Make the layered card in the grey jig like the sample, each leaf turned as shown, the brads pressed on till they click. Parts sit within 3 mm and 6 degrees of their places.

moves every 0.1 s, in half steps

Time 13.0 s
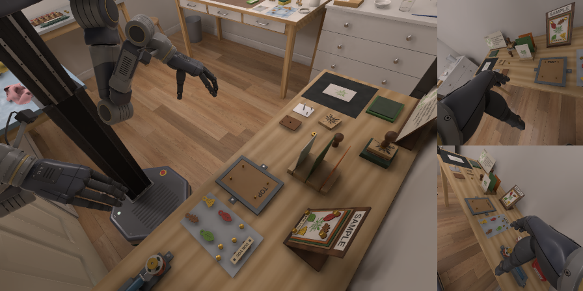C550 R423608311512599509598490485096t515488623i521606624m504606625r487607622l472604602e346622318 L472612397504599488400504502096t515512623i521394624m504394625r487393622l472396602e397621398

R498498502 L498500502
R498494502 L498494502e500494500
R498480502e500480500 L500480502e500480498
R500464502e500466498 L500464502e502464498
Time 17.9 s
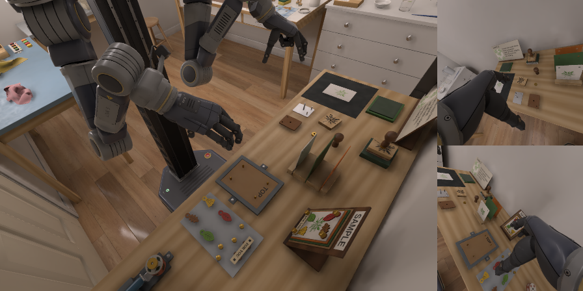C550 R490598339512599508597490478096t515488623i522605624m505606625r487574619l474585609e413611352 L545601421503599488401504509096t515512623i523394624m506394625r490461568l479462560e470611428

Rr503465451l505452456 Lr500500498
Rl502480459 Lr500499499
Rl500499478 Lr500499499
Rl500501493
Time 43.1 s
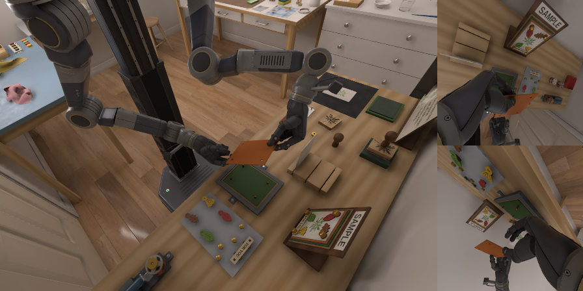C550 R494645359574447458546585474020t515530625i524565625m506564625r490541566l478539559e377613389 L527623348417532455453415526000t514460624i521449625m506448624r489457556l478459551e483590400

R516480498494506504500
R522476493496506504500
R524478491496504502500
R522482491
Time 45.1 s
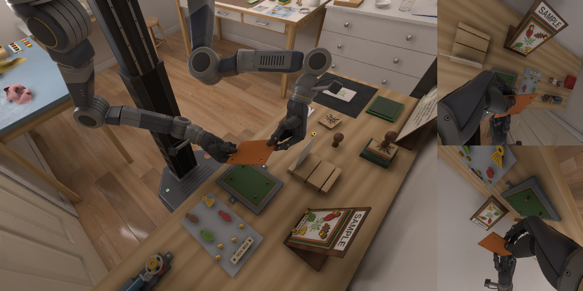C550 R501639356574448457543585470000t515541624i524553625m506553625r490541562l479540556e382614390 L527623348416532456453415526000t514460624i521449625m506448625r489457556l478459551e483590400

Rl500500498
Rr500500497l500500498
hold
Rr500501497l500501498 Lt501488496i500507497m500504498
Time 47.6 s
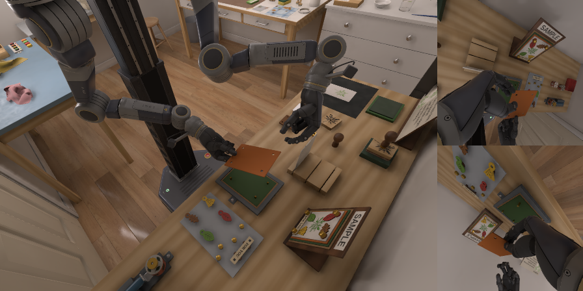C550 R500642356578472444522596483000t516541624i524553626m508553625r490542556l478542551e382613397 L539620354418535455449420531019t515470624i523436625m506436625r490460566l478461559e492589400

R498514508529510533500 L539510527479510471500
R498516508531510537500 L547512533475510465500
R498518508533512541500 L555512536469512459500
R498524508531510539500t504524489m497487493r500501500 L559516542467514455500
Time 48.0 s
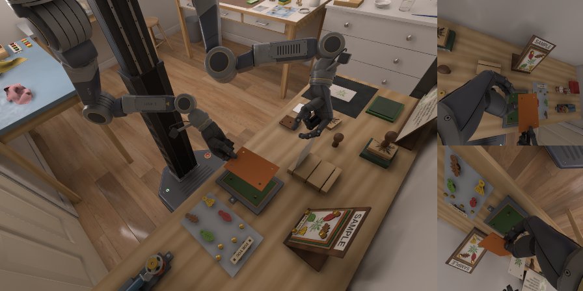C550 R499647357576508435494600506000t516541624i524553626m508553625r490542556l478542551e389616393 L550623361425547454434443550019t515470624i523436625m506436625r490460566l478461559e495593405

R500532508525508529500 L561524544467514455500
R500534504515506518500 L557534540467512457500
R498532500 L553544539469512459500e529514529
R496524500502500502500 L541544531477510467500
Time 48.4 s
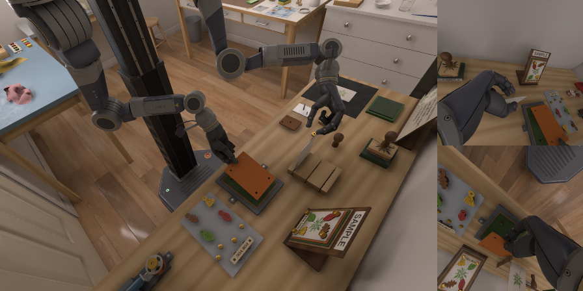C550 R500655358571527435480596518000t517541624i524553626m509552625r490543556l478542551e396618389 L564631369437557448428481566019t515470624i523436625m506436625r490460566l478461559e502598412

R496512500 L525534521483506476500
R498504500 L512522512492502486500
hold
L498500500
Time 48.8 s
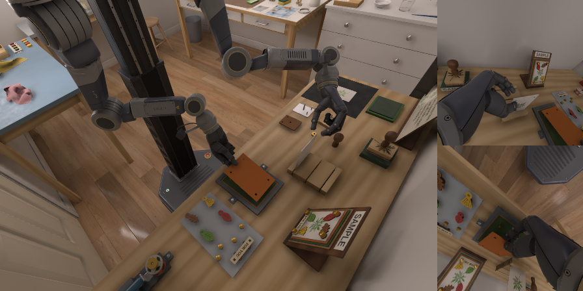C550 R499657358571528435480596519000t517541624i524553626m509552625r490543556l478542551e395618389 L569636372442560445428495569019t515470624i523436625m506436625r490460566l478461559e505599415

L498498500500500500500
hold
hold
R498502500498502500500 L490504494t501498500i500501500m500501500
R498504500498504502500 L482512487498498498500t501493498i500504499m500503499r500500498l501500499
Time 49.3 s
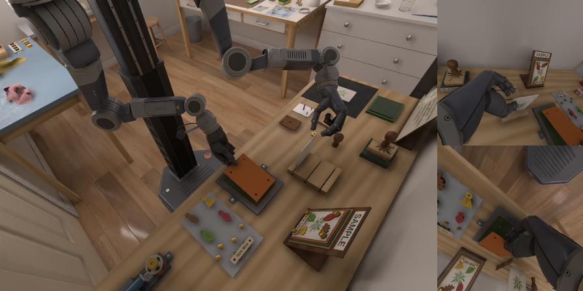C550 R499657358570527434480596518000t517541624i524553626m509552625r490543556l478542551e396618389 L568637371442560444428495569019t515470624i523436625m506436625r490460566l478461559e504599415

R498510502 L477518483t501497500i500501500m500501500r500499500l501500500
R498514502 L479518481t500502501r500500501
R498514502 L481516483r500500501
R498512500 L484514488t500498500i500503500m500503500
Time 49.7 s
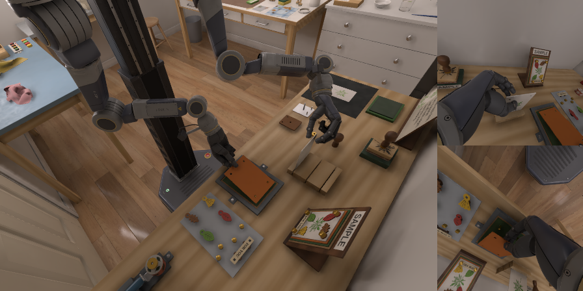C550 R499660358569528433479596518000t517541624i524553626m509552625r490543556l478542551e396618388 L564641367443560444428496569016t515469624i523437625m506437625r490460566l479461559e500601415

R498508502506500506500 L490506494t500495500i500505500m500504500
R498504502512500512500i497489495m496487493 L496500498t500495500i500505500m500504500
R500502500517500518500 Lt500496500i500505500m500504500
R500504498519500521500 Lt500496500i500505500m500504500
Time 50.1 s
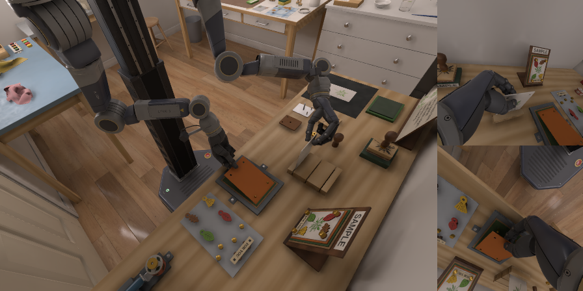C550 R499662358567539436471592526000t517541624i524553626m509552625r490543556l478542551e400618385 L563642366443560443428496569006t515464624i524443625m506442625r490460566l479461559e498601415

R498504498519500521500 Lt500496500i500505500m500504500
R498504500521500521500 Lt500496500i500505500m500504500
R500504500519500517500 Lt499500500i500501500m500504500
R500502500514500514500t502518492i497491496m496488493 Lt500494498i499503498m500501499
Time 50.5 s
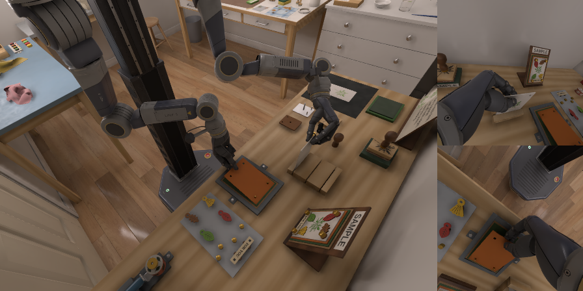C550 R499664358559557443458582539000t517541624i525553626m509553625r490543556l478542551e408619380 L563642366443560443428496569000t515462625i524447626m506446625r490460566l479461559e499601415

R498502500508502510500t501506498i499497499m498496498 Lt501484494i498507497m500504497r500500498l500500498
Rt500499500i500501500m501500500 Lt503475490i497511496m499508495r500500497
R498500502500500500500t501498500i500501499m501501499 Lt503474488i497513494m499510494r500500497l500500497
Rt500497500i500502499m501502499 Lt503476489i497514494m499511494r500500497
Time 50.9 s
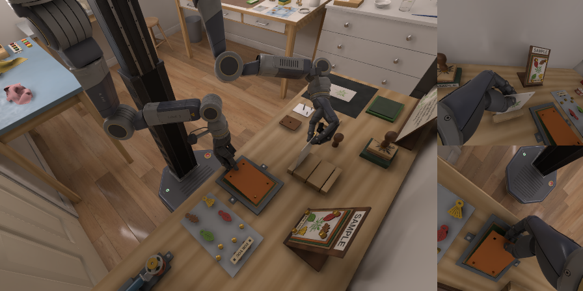C550 R499664358557561445455579542001t517540624i525556626m509555626r490543556l478542551e410619378 L563642366443560443428496569000t515459624i524447626m505447624r490460563l479461557e498601415

Rt500496500i500503500m501503499 Lr500500497l501499498
Rt499493500i500506500m500507499r500498503l500498504 Lm500510495r500500497l501499498
Ri499504500m498505500r500497504l500499503 Lr500500497l500499498
Rt499497500m498502500r500498506l501498506
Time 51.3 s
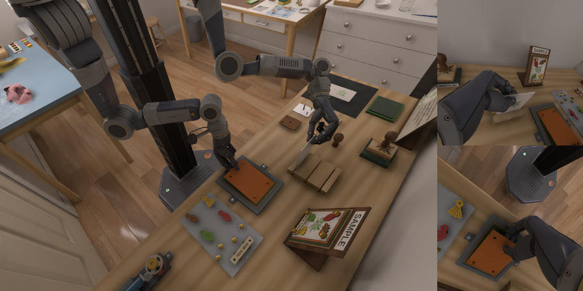C550 R499664358557561445455579542012t516533624i524561625m508560624r490541559l478540554e410619378 L563642366443560443428496569000t515459624i525447626m505447624r490460560l479460554e498601415

Rl501499504 Lr500499497l500500498
Rm499502501l500500503
R496500502m498502501r500500502l500500502 Ll500499498
R492500506r500500502 Lr499499499
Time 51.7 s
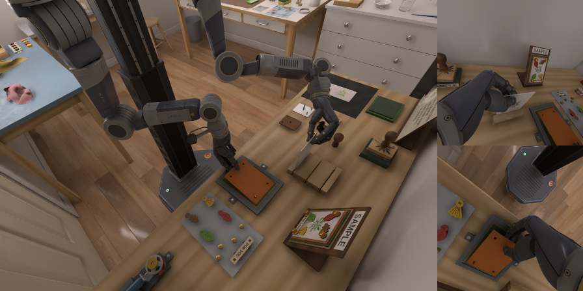C550 R499664359557561445455579542013t515532624i524561625m506560625r490540563l478539558e410619378 L563642366443560443428496569000t515459624i525447626m505447624r490459557l479459552e498601415

R488500510m499502501r500500502
R486498512r500500502l501500501
R484498512 Lr500498499
R484498514m500502501
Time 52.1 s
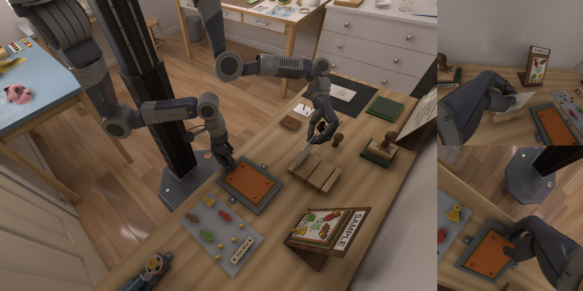C550 R496664361557561445455579542014t515532624i524561625m505561625r490540566l479539559e407619380 L563642366443560443428496569000t515459624i525447626m505447624r490458556l478458551e498601415

R488496510m501500500
R492496506
hold
hold
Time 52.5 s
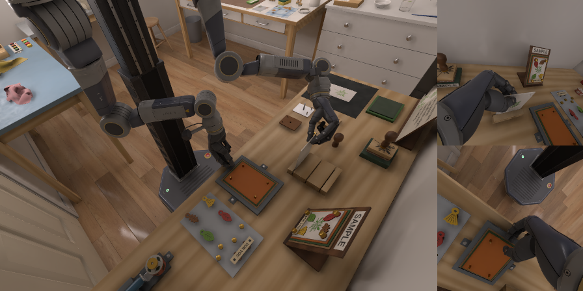C550 R495664363557561445455579542014t515532624i524561625m506562626r490540566l479539560e406619381 L563642366443560443428496569000t515459624i525447626m505447624r490457556l478458551e498601415

R498498500m500499500 Li495514494
hold
hold
hold
R496492500494498492500t500497500i500503500m500504500 L494482504498500496500
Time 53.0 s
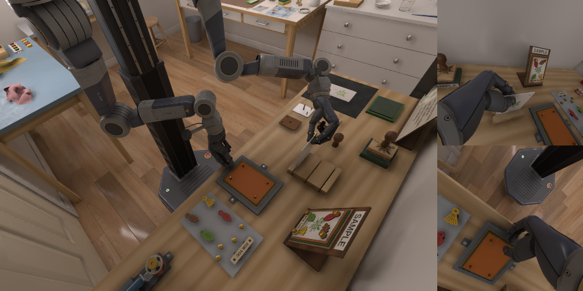C550 R495663362557561445455579542014t515532624i524561625m506561626r490540566l479539560e405619381 L563642366443560443428496569000t514459624i521447626m505447624r490457556l478458551e498601415

R496484500487496482500 L492464506496500494500
R494474500481494471500 L492446504
R494466498473492463500 L490436500500500500500e491488482
R494462494467490457500 L478434487508496512500e485482474
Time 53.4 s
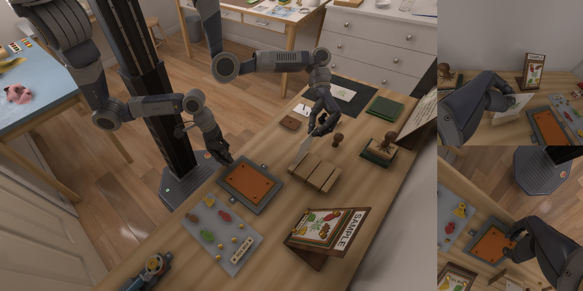C550 R495658362570540440471591528020t515530624i524564625m506565626r490540566l479539560e394617390 L562631367445560442427499569000t514459624i521447626m505447624r490457556l478458551e496601413

R494462492467490453500e420472564 L463442471519492525500e479480471
R494466492467490451500 L451460461525490535500e477480471
R496472492467490453500 L445478460527490539500e477480473
R496484496471490461500 L453490467525492535500e481482479
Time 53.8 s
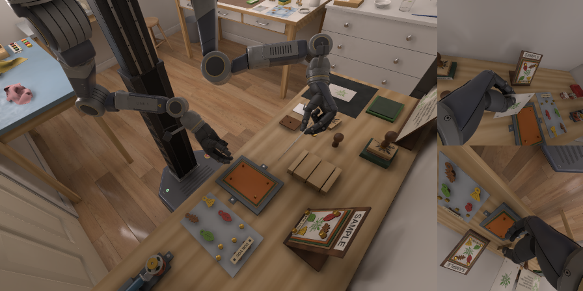C550 R494648360581498441504600501020t515530624i524564625m506565626r490540566l479539560e379611403 L551622359435555448426470561000t514459624i521447626m505447624r490457556l478458551e490596407

R498494498477492469500e480488511 L463496475521492529500e487484482
R498496500481492473500e485500474 L465498479519494525500
R498496496479494471500e488508442 L459498477519494527500
R500494492475494467500 L449500473523490533500
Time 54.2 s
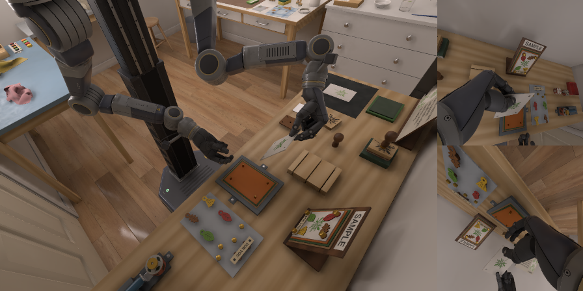C550 R494647359580470448526595486020t515530624i524564625m506565626r490540566l479539560e375610399 L543622354426548453433445550000t514459624i521447626m505447624r490457556l478458551e487593403

R502490494477492465500 L441502472527490537500
R502492498483494472500 L439508474527490537500
R502494500489496482500 L445508480523490533500
R500496502494498492500 L458506487517494526500
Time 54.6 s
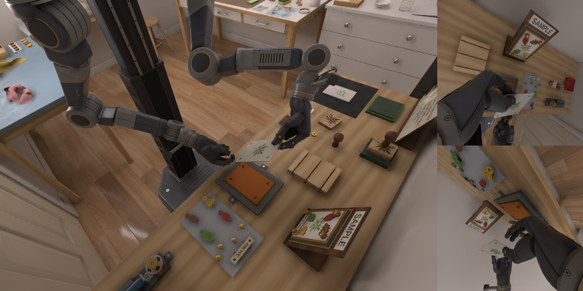C550 R494644359574448458546585475020t515530624i524564625m506565626r490540566l479539560e377612389 L529623348418536455448421531000t514459624i521447626m505447624r490457556l478458551e482590400

R498498502498500498500 L474504495510496516500
L488502498506498508500
hold
hold
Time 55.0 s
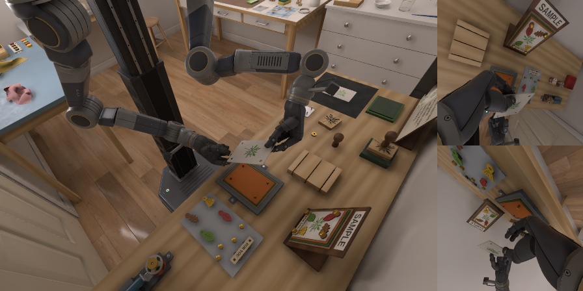C550 R494644359574447458546585474020t515530624i524564625m506565626r490540566l479539560e378613389 L526623347417532455454415525000t514459624i521447626m505447624r490457556l478458551e482589400

Lt503477489i499515493
hold
hold
Li498513494m500509495
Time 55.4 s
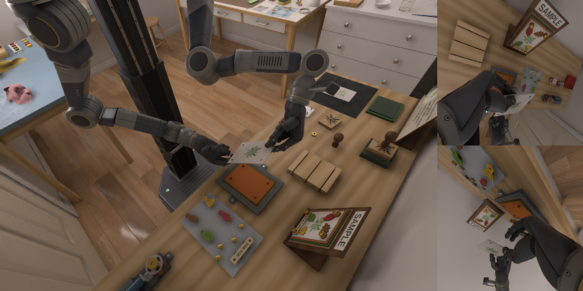C550 R494644359574447458546585474020t515530624i524564625m506565626r490540566l479539560e378613389 L526623347417532455454415525000t514459624i522448625m505447624r490457556l478458551e482589400

hold
L500498504
hold
hold
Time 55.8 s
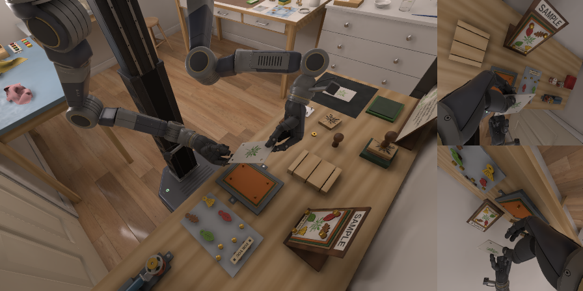C550 R494644359574447458546585474020t515530624i524564625m506565626r490540566l479539560e378613389 L526623348417532455454415526000t514459624i523448625m506446624r490457556l478458551e482589400

hold
R510492500496504502500t500502500i500499500m500498499
R520486497492508502500t501508498i499496499m500495498r500500499l500500499
R526480493492508502500t500504499i500498499m500498499r500500499l500500499
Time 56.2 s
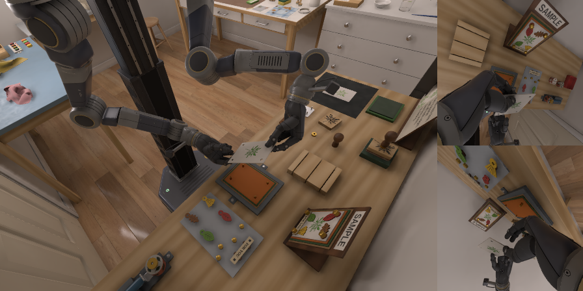C550 R497642358573447458544584470013t516534623i523562625m506561624r490540566l479539559e380613389 L526623348417532455453415525000t514459624i523448625m506446624r490457556l478458551e482589400

R526480489494504502500t500509498i499496499m500496499r500500498l500500498
R522482489t501513496i499494498m500494498r500500497l501500497
R516486492i499494498r500500497
Rt499490503i501504502m500504502r500500502l500500502
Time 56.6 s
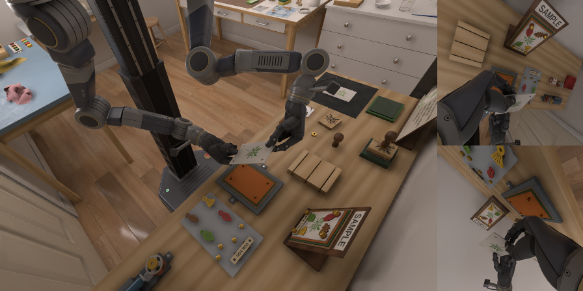C550 R501639356573446458543584468000t516543621i523557623m506557623r490540562l479539556e383615389 L526623348417532455453415526000t515459624i523448625m506446625r490457556l478458551e482589400

R504494500t499485504i501506502m500507502r500500502l500500502
Rt499485504i501506502m500506503r500500502
Rt500501501i500497500m500497501r500500502l500500501
Rt500507500i500495500m500495500
